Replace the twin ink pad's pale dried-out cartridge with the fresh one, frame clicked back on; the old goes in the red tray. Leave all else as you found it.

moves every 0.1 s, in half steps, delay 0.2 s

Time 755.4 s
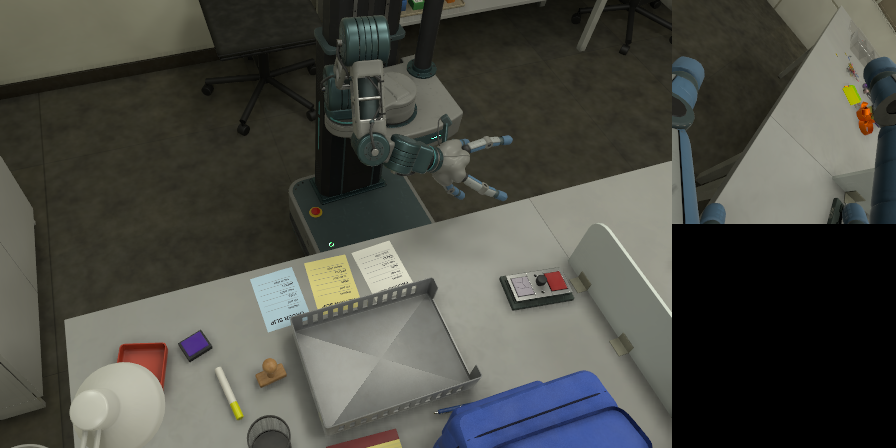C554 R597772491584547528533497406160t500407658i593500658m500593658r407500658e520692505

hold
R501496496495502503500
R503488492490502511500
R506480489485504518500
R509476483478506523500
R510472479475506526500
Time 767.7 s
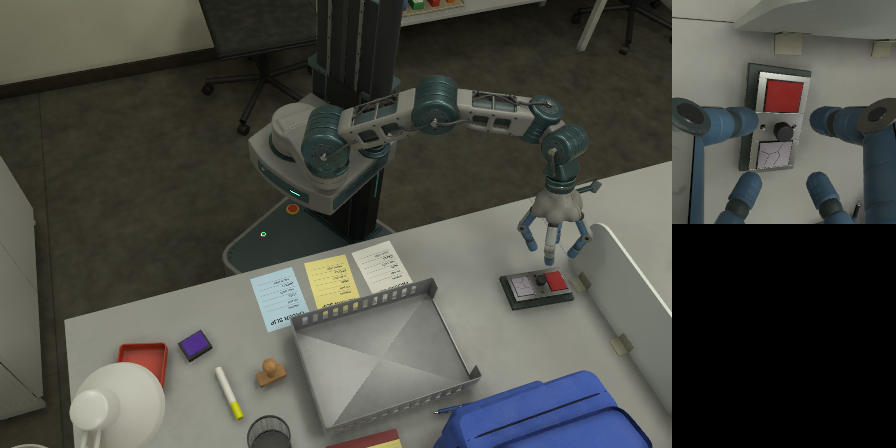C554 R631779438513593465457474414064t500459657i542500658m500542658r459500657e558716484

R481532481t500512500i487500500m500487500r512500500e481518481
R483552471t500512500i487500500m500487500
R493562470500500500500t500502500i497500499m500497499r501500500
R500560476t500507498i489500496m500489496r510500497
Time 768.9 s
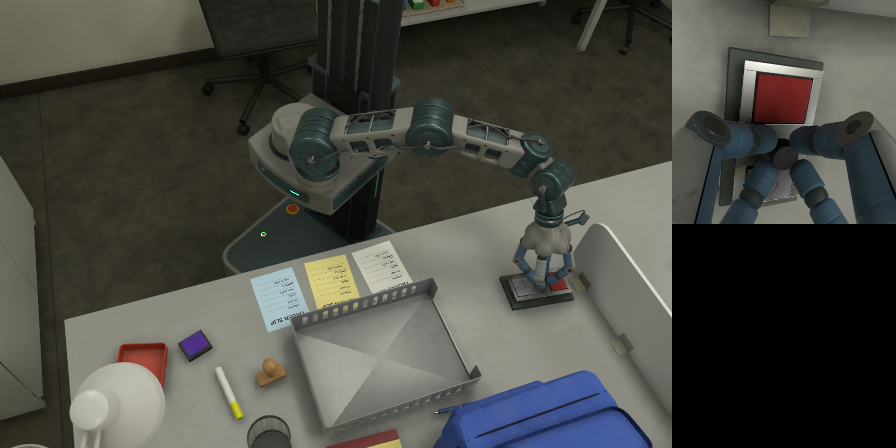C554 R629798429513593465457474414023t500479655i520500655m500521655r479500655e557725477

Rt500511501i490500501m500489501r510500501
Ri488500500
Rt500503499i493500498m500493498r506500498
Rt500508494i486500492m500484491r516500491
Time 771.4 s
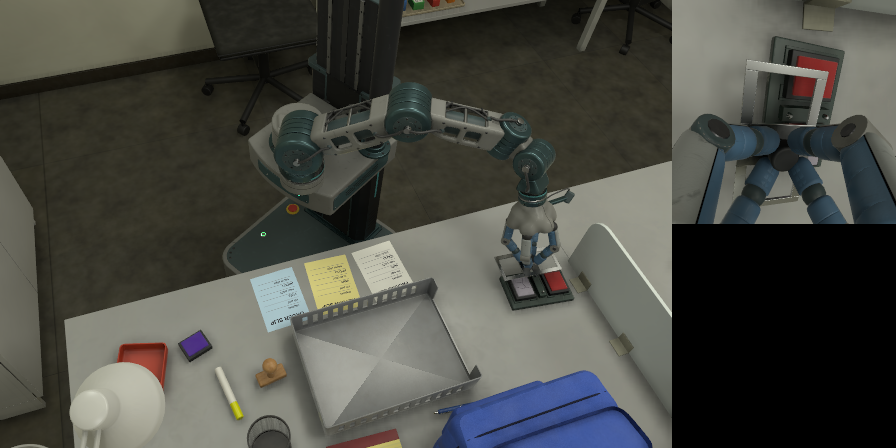C554 R621791441518593468456478413018t500482656i518500656m500519657r481500657e544717480

R464542547502502511500
R479546527i476499485m499473483r528499482
R492542511i476499485m499473483r528499482e505522505
R500530502i476499485m499473483r528499482e506520499
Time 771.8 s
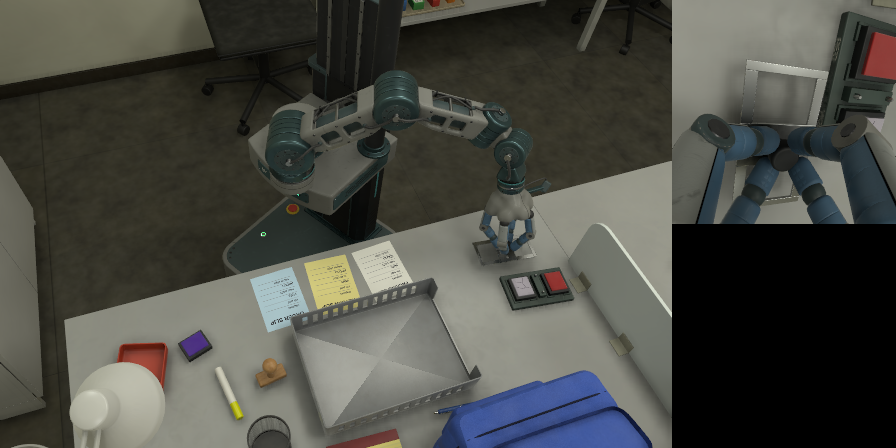C554 R611798453513594469457477413018t500482656i518500656m500519657r481500657e537714485

R500522500i476499485m499473483r528499482e504516499
R500512500500500500500i476499485m498473483r528499482
Ri476499485m498473483r528499482
Ri475499485m498473483r528499482
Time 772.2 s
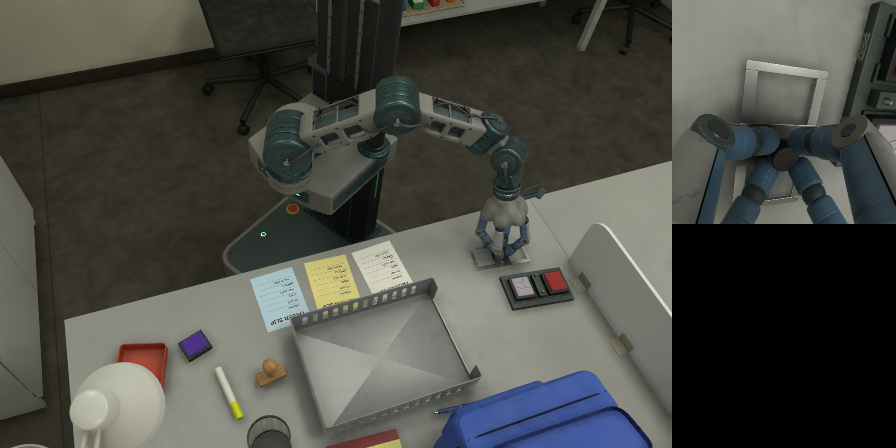C554 R611805454512594469457477413018t500482656i518500656m500519657r481500657e538718486

Ri475499485m498473483r528499482
Ri475499485m498473483r528499482
Rt500508496i487499493m499485492r515499492
Rt500499500i501500500m500500501r501500500
Rt500498500i502500500m500502500r498500500
Rt500496500i504500500m500504500r496500500
Rt500494500i506500500m500506499r494500500
Rt500494501i506500501m500507500r494500500
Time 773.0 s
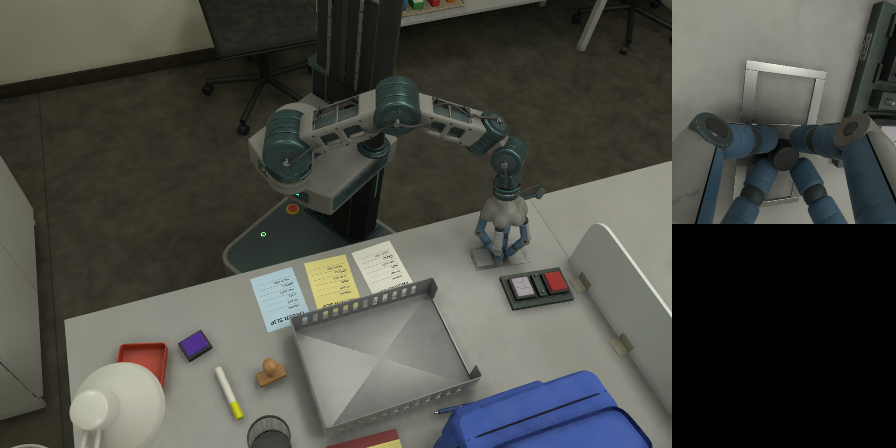C554 R611804454512594469457477413023t500479656i520500657m500521658r478500657e538719486

Rm500504500r494500500
Rr494500501
R498492502r495500501
R497474506t500498501i501500500r495500501
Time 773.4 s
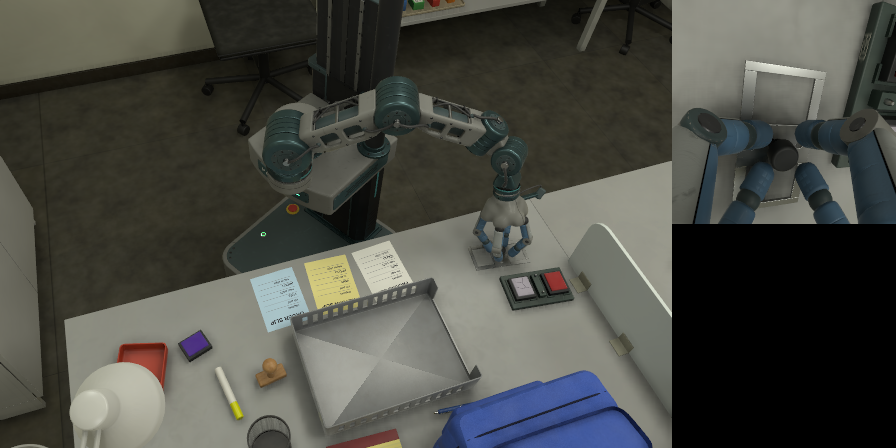C554 R611804454512594469457477413034t500474657i526500657m500527657r474500656e538719486

R500454500502494502500r499500501
R504442488503486507500r502500500
R506440477505480509500
R508444475505478509500
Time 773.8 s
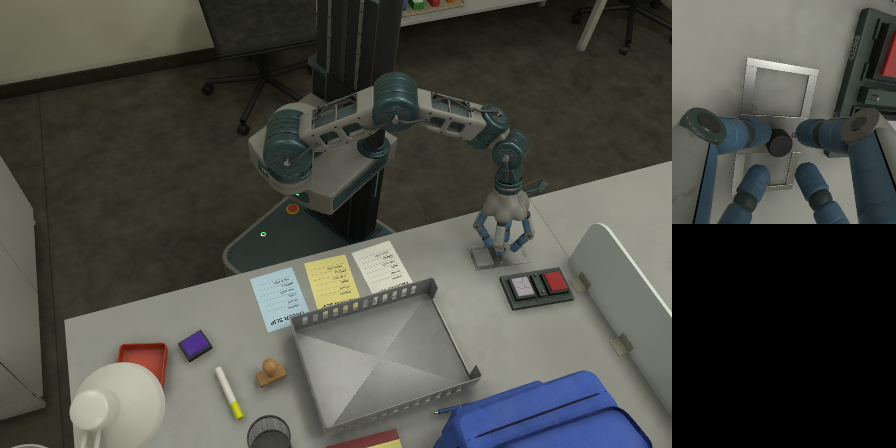C554 R611798454512595470460477411036t500472658i527500657m500527657r470500658e537716486

R506456479503480509500
R507468483503486507500r501500500
R504482490501492504500
hold
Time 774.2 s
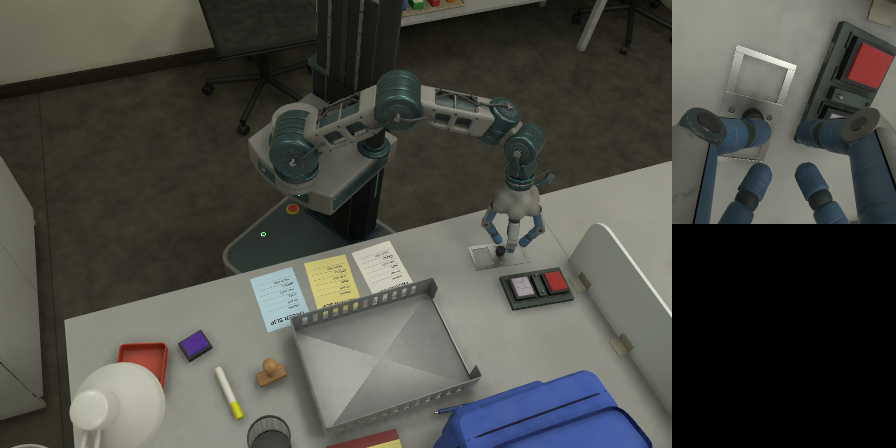C554 R612788449510596474475477406036t500472658i527500657m500527657r472500657e538712483

hold
hold
R500500498i501500500m500501500r499500500
Rt500491503i514500504m500510503r487500504
Rt500471506i544500505m500531507r456500505
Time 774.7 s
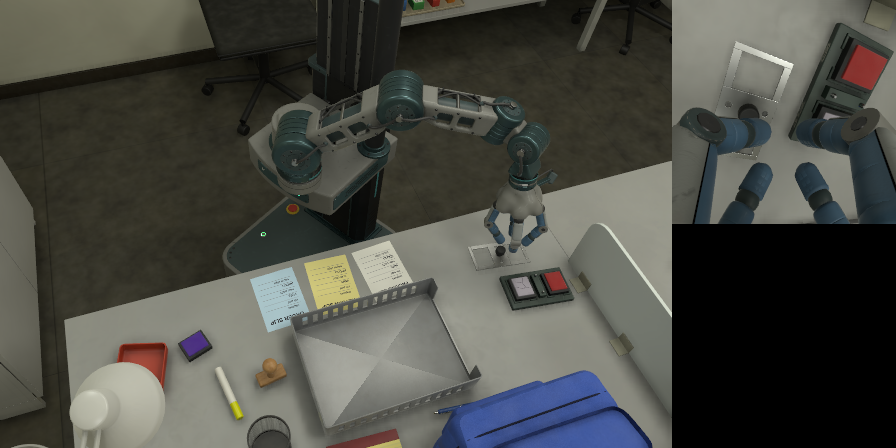C554 R613786449510596475477477405036t500472658i527500657m500527657r472500657e539711482

Rt500453504i573500495m500549504r428500495
Rt500447496i577500480m500550498r423500480
Ri555500476m500539494r445500476
Rt500482495
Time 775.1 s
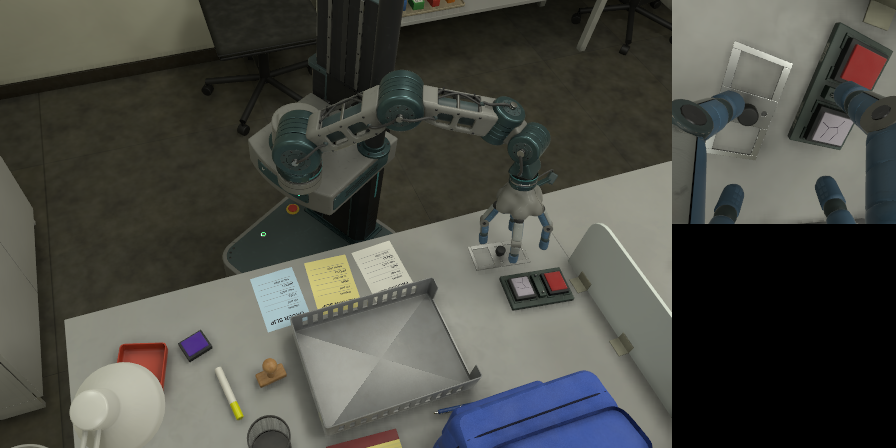C554 R613786448510596475477477405112t500433664i582500661m500564664r418500661e539711482

Ri512500490r488500490
hold
Rt500506500m500495499
R501500492502496502500t500512500m500488499
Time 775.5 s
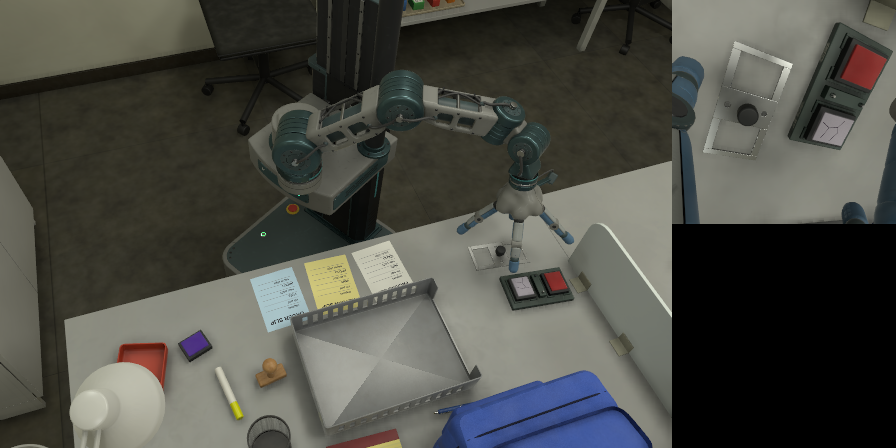C554 R613786448510596475477477405160t500406658i623500640m500593658r378500639e539711482

R505502485505492505500t500511499
R508502475509486506500t500511499m500490499
R509502469509482508500t500511500m500489500
R510504461511482508500t500513500m500488500
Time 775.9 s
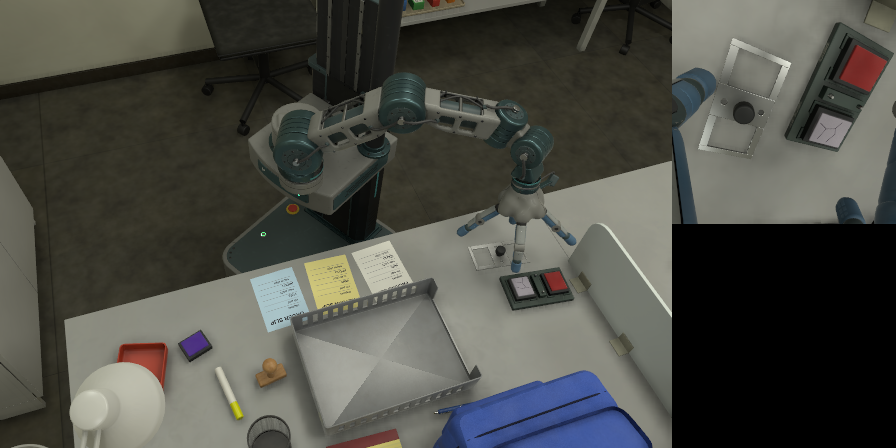C554 R613786446508597477481479404144t500419657i624500638m500582658r376500638e540712481

R513506460513480508500t500513500m500488500
R513506458513480508500t500512500m500488500
R513506460513478506500t500512500m500488500
R512512462513478506500t500512500m500488500
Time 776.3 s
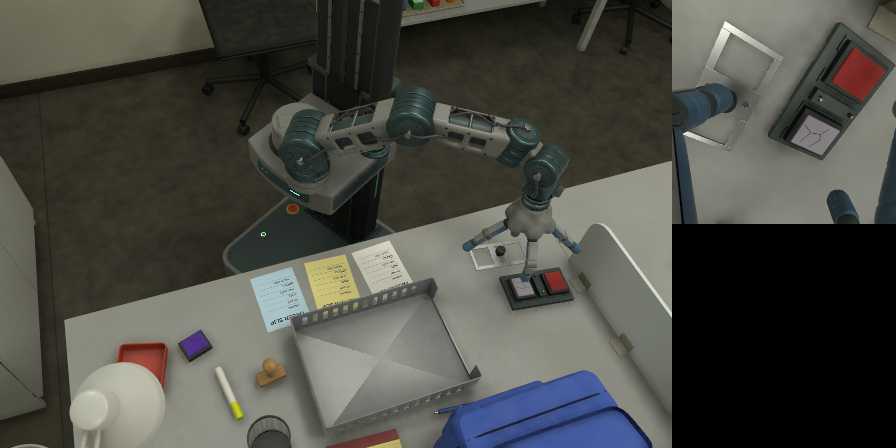C554 R616787439505599487496487401114t500435657i624500638m500568658r376500638e546715474

R511514459511480506500t500512500m500488500
R510518463509482506500t500512500m500488500
R509520471510486504500t500505500m500488500
R505522481508490501500t500504500m500495500
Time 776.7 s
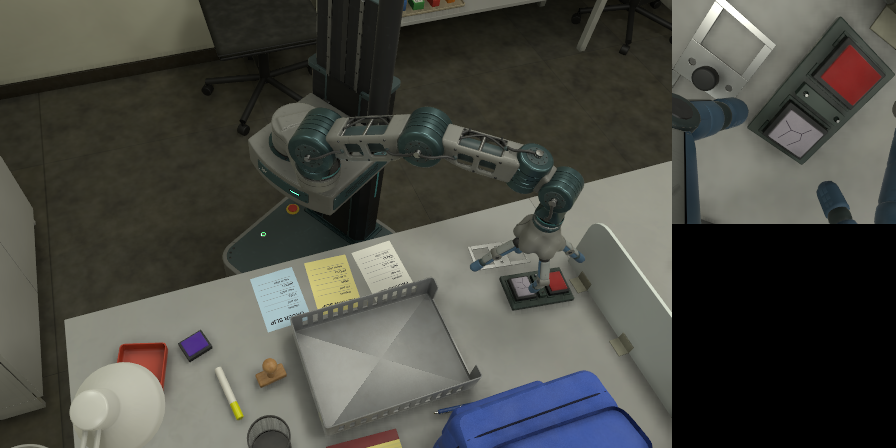C554 R618790431501600496512496401085t500450657i624500638m500554658r376500638e552722467

R502520488m500495500
R501512496500498500500t500506499i499500501m500493499r501500501
Rt500501500i500500499m500499500r499500500
Ri500500499m500499500
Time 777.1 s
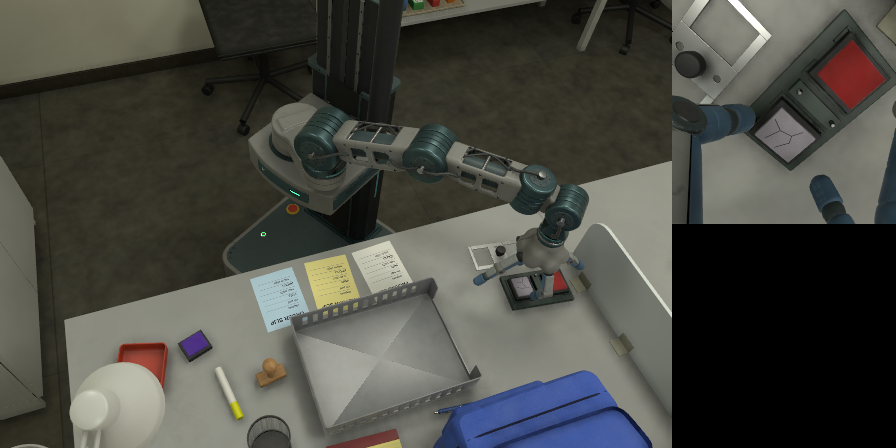C554 R619794427500600500518500402070t500456657i624500638m500545658r376500638e556729462

R500500500i501500499m500501500
hold
R500508500
R500522498
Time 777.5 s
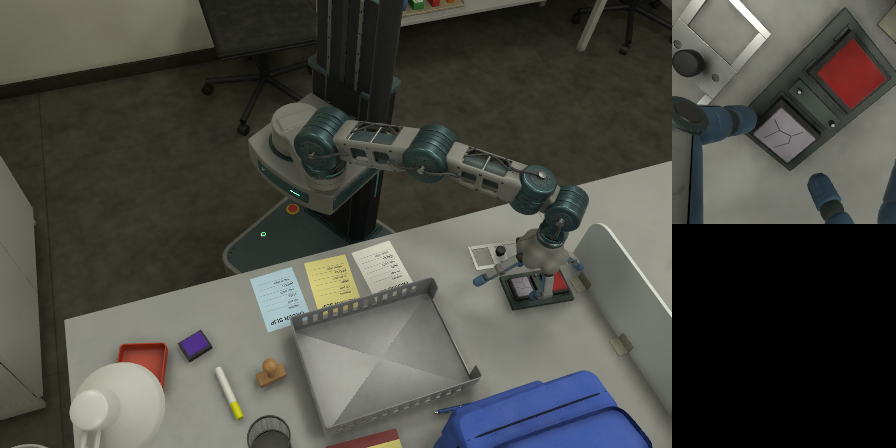C554 R619794427500600500519500402068t500457657i624500638m500543657r375500638e556729462

R500532498
R500534498
R500530500
R498526500
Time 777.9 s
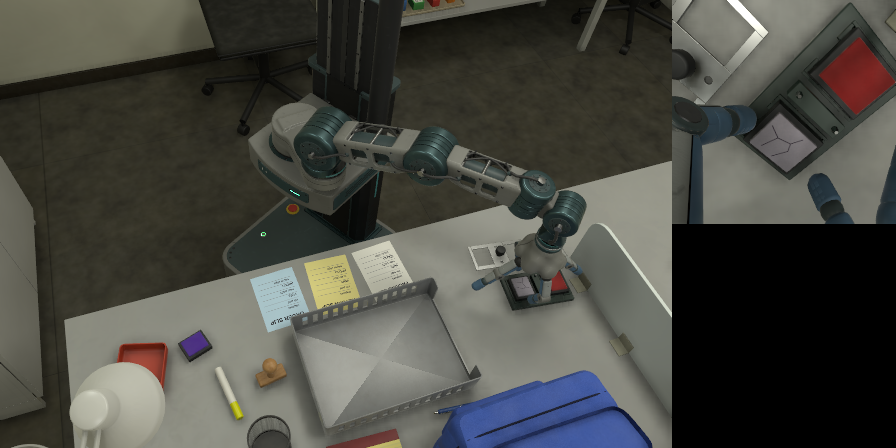C554 R619799427500600500519500402068t500457657i624500638m500543657r375500638e556731462

R500516500
hold
hold
hold
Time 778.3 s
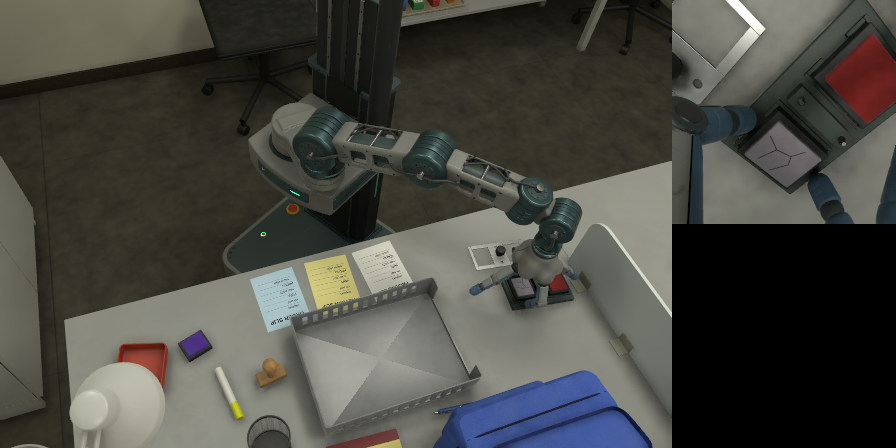C554 R619803427500600500518500402068t500457657i624500638m500543657r375500638e556732461

hold
Rt500511500m500489500
R498500502t500503499i498500502m500496499r502500501
Rt500503500i499500500m500497500r501500500
Rt500501500m500499500
Rt500504499i497500502m500495499r502500502
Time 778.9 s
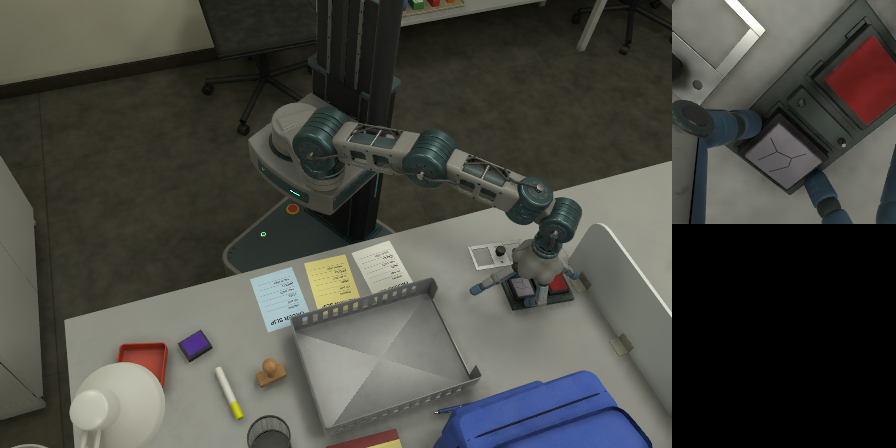C554 R619804427500600500519500402056t500463657i624500638m500538657r376500638e556732461

Ri498500502
hold
Rt500502500i498500502r504500504
R500496500i496500503r505500504
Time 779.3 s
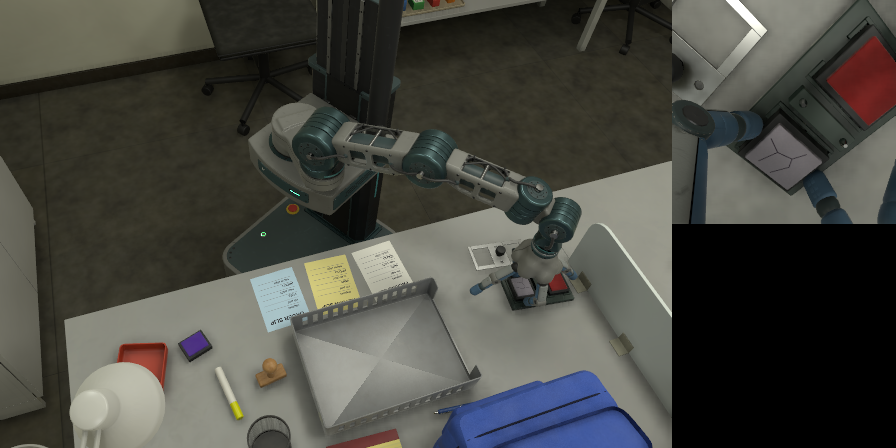C554 R619804427500600500519500402055t500463657i622500640m500537657r378500640e556732461

R500492500i496500504r506500505
R500482500
R500470500i495500504r503500502
R500470502i498500501
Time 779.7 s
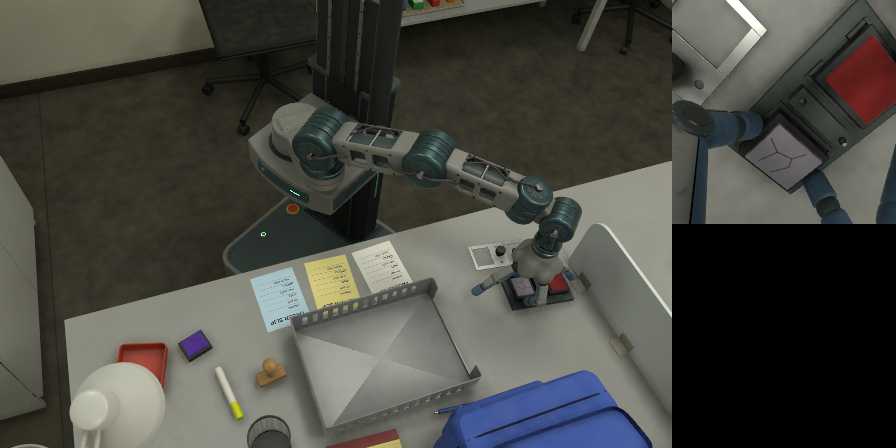C554 R619803427500600500519500402055t500463657i618500643m500537657r383500644e556732461

R500484502
Ri499500501
hold
hold
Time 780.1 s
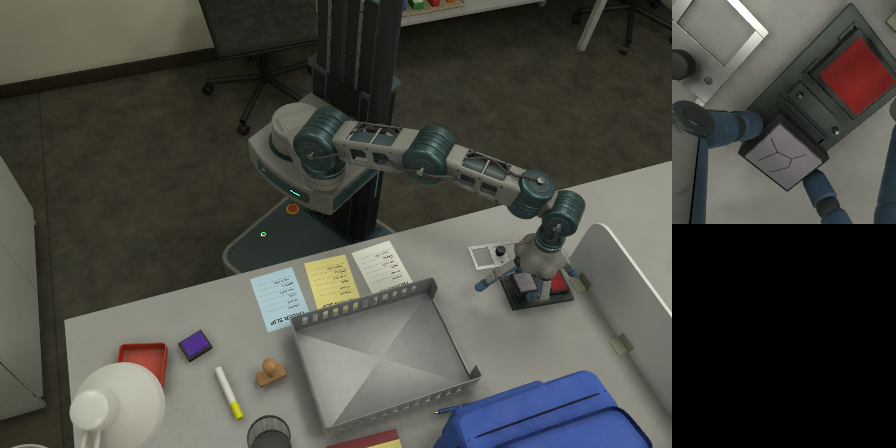C554 R619798427500600500519500402055t500463657i615500645m500537657r386500646e556730462

R488478500497500495500e471486501
R470456499492502488500i502500499
R440440498487506484500
R417444498485508481500
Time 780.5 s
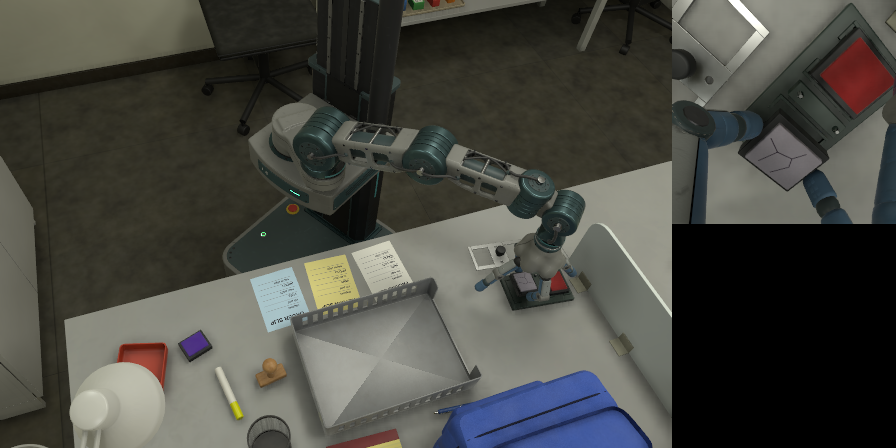C554 R619797427501600499519499402055t500463657i614500647m500537657r386500646e554729462

R401452500485510481500i502500498
R391460498487510484500
R389468496488510488500
R390472494489510490500
